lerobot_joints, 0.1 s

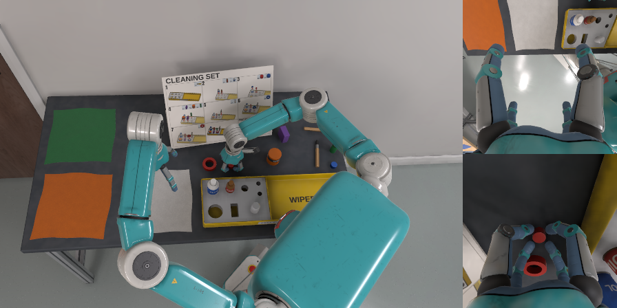R joints 73 41 -83 91 80 -75 -26, 470 -157 818, -1 0 -100, -3 100 0, 30, tips 0 -22 123, 22 0 122, 0 22 122, -21 0 122. L joints 112 48 -71 71 -69 110 -37, 491 174 1222, 0 0 -100, 0 -100 0, 126, tips 0 73 123, 73 0 123, 0 -73 123, -73 0 123. Torso joints 441. Base. Camera 87 436 2167, 27 -41 -87, -75 -66 8
{"right_j1.pos": 73.0, "right_j2.pos": 40.5, "right_j3.pos": -82.5, "right_j4.pos": 90.5, "right_j5.pos": 80.5, "right_j6.pos": -74.7, "right_j7.pos": -26.0, "right_grip.pos": 24, "right_thumb_x.pos": 0.0, "right_thumb_y.pos": -21.7, "right_thumb_z.pos": 122.6, "right_index_x.pos": 21.6, "right_index_y.pos": 0.0, "right_index_z.pos": 122.3, "right_middle_x.pos": 0.0, "right_middle_y.pos": 21.6, "right_middle_z.pos": 122.2, "right_ring_x.pos": -21.4, "right_ring_y.pos": 0.0, "right_ring_z.pos": 122.3, "left_j1.pos": 111.7, "left_j2.pos": 47.8, "left_j3.pos": -70.5, "left_j4.pos": 71.5, "left_j5.pos": -68.5, "left_j6.pos": 110.2, "left_j7.pos": -37.3, "left_grip.pos": 100, "left_thumb_x.pos": 0.0, "left_thumb_y.pos": 72.7, "left_thumb_z.pos": 123.1, "left_index_x.pos": 72.8, "left_index_y.pos": 0.0, "left_index_z.pos": 123.1, "left_middle_x.pos": 0.0, "left_middle_y.pos": -72.8, "left_middle_z.pos": 123.1, "left_ring_x.pos": -72.8, "left_ring_y.pos": 0.0, "left_ring_z.pos": 123.1, "t1.pos": 441.2, "forward.pos": 0.0, "left.pos": 0.0, "turn_left.pos": 0.0}

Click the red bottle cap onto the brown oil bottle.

{"right_j1.pos": 72.5, "right_j2.pos": 40.3, "right_j3.pos": -82.7, "right_j4.pos": 90.3, "right_j5.pos": 79.9, "right_j6.pos": -74.2, "right_j7.pos": -26.0, "right_grip.pos": 25, "right_thumb_x.pos": 0.0, "right_thumb_y.pos": -22.6, "right_thumb_z.pos": 123.3, "right_index_x.pos": 22.2, "right_index_y.pos": 0.0, "right_index_z.pos": 123.0, "right_middle_x.pos": 0.0, "right_middle_y.pos": 22.5, "right_middle_z.pos": 122.9, "right_ring_x.pos": -22.3, "right_ring_y.pos": 0.0, "right_ring_z.pos": 123.0, "left_j1.pos": 111.7, "left_j2.pos": 47.8, "left_j3.pos": -70.5, "left_j4.pos": 71.5, "left_j5.pos": -68.5, "left_j6.pos": 110.2, "left_j7.pos": -37.3, "left_grip.pos": 100, "left_thumb_x.pos": 0.0, "left_thumb_y.pos": 72.7, "left_thumb_z.pos": 123.1, "left_index_x.pos": 72.8, "left_index_y.pos": 0.0, "left_index_z.pos": 123.1, "left_middle_x.pos": 0.0, "left_middle_y.pos": -72.8, "left_middle_z.pos": 123.1, "left_ring_x.pos": -72.8, "left_ring_y.pos": 0.0, "left_ring_z.pos": 123.1, "t1.pos": 441.3, "forward.pos": 0.0, "left.pos": 0.0, "turn_left.pos": 0.0}
